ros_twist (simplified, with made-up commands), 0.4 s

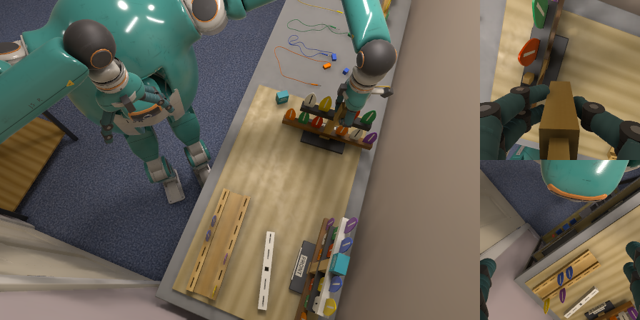R 263 -16 380, 0 0 -100, -19 98 0, 126, tips 0 -75 146, 12 74 147, -12 74 147. L 383 483 241, -1 2 -100, 87 -50 -2, 19, tips 0 18 145, 12 -18 146, -12 -18 146. Base. Camera 664 57 985, -34 15 -93, 41 91 -1

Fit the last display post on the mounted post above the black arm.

right_twist: {linear: {x: 0.000, y: 0.000, z: 0.000}, angular: {x: 0.00, y: 0.00, z: 0.00}}
right_gripper: {position: 0.126}
right_thumb: {thumb_x: 0.000, thumb_y: 0.000, thumb_z: 0.000}
right_index: {index_x: 0.000, index_y: 0.000, index_z: 0.000}
right_middle: {middle_x: 0.000, middle_y: 0.000, middle_z: 0.000}
left_twist: {linear: {x: -0.090, y: 0.063, z: -0.012}, angular: {x: 0.03, y: 0.02, z: -0.50}}
left_gripper: {position: 0.005}
left_thumb: {thumb_x: 0.000, thumb_y: 0.000, thumb_z: 0.000}
left_index: {index_x: 0.000, index_y: 0.000, index_z: 0.000}
left_middle: {middle_x: 0.000, middle_y: 0.000, middle_z: 0.000}
cmd_vel: {linear: {x: 0.000, y: 0.000}, angular: {z: 0.000}}
